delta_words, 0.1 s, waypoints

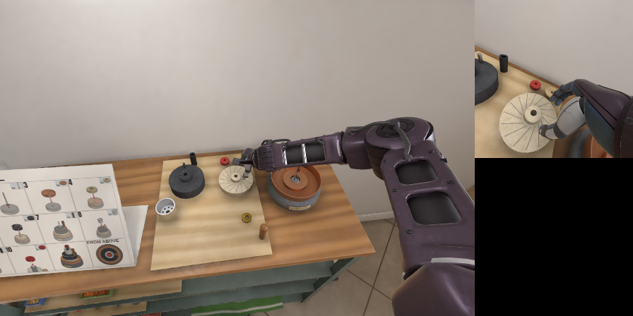R 22 578 464, -27 96 0, -1 0 100, 46, tips 12 10 104, 20 68 105, 5 69 105, -8 34 55, -18 33 51. Base. Camera 664, 0 75 66, 100 0 0

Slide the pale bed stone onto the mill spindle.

R left 19 down 16 near 1 tipaway 1 cw 1 open 1t500500500i500500500m500500500r500500500l500500499 B500500500
